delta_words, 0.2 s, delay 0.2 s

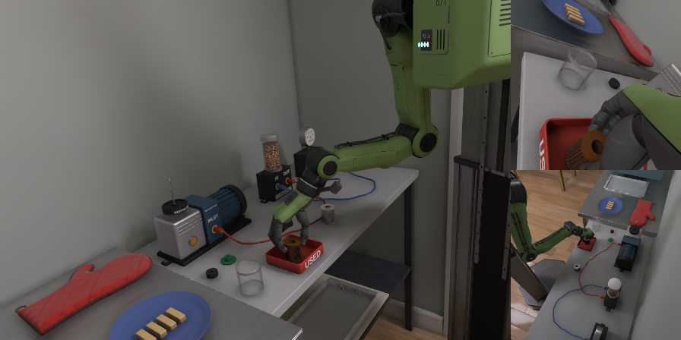R 30 510 881, 0 100 0, -98 0 -22, 35, tips 15 21 124, 24 71 125, 5 72 125, -10 43 56. Base. Camera 560, -4 32 95, 99 13 0

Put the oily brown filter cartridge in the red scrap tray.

R right 2 up 14 away 4 tipnear 1 cw 2 tipleft 1 open 12t500492500i500509500m500509500r500499502
